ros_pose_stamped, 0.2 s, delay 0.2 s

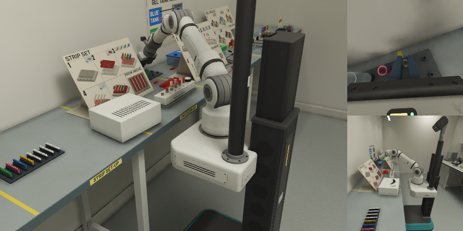R 792 -386 903, 63 -14 -76, -22 -97 0, 11. Base. Camera -444 1002 1463, 53 -73 -43, -82 -58 -2
pose: {position: {x: 0.7917, y: -0.3863, z: 0.9025}, orientation: {x: 0.933, y: -0.106, z: 0.343, w: 0.037}}
gripper: {position: 0.0107}
base: {forward: 0.0000, left: 0.0000, turn_left: 0.000}

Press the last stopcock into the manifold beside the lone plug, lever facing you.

pose: {position: {x: 0.7748, y: -0.3795, z: 0.9410}, orientation: {x: 0.932, y: -0.111, z: 0.343, w: 0.035}}
gripper: {position: 0.0000}
base: {forward: 0.0001, left: 0.0000, turn_left: 0.000}
